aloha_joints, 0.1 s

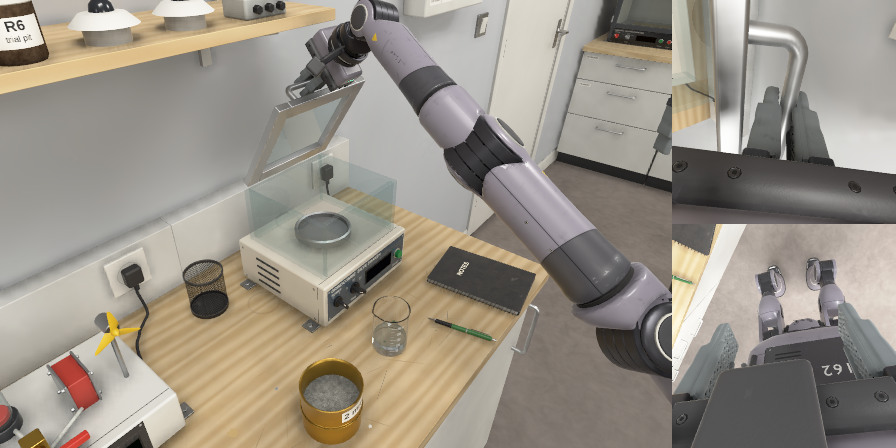R joints 145 -2 -102 64 145 -103 67, 340 27 395, 0 0 -100, 0 -100 0, 94. L joints -43 142 37 25 105 -66 -69, 574 654 438, 55 54 -64, 46 44 77, 12. Torso joints 349. Camera -318 659 708, 83 -6 -55, -7 -100 -1
[-0.757, 2.477, 0.649, 0.431, 1.833, -1.156, -1.208, 0.13, 2.538, -0.031, -1.774, 1.123, 2.539, -1.803, 1.170, 1.00, 0.349]

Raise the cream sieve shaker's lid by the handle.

[-0.787, 2.492, 0.659, 0.372, 1.843, -1.156, -1.223, 0.09, 2.538, -0.034, -1.774, 1.120, 2.540, -1.804, 1.170, 1.00, 0.349]
